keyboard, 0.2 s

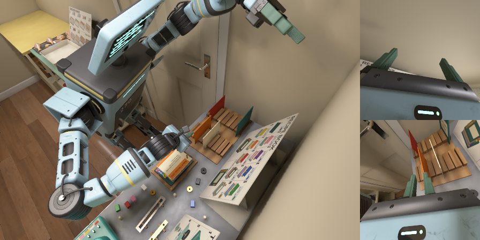R -40 658 473, 46 56 69, 67 29 -68, 18. L 231 224 417, 45 34 -83, -63 -54 -56, 110. Base. Camera 811, -9 77 63, 99 12 0

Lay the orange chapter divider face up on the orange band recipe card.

R> d13 f13 w17 k4 q1 l6
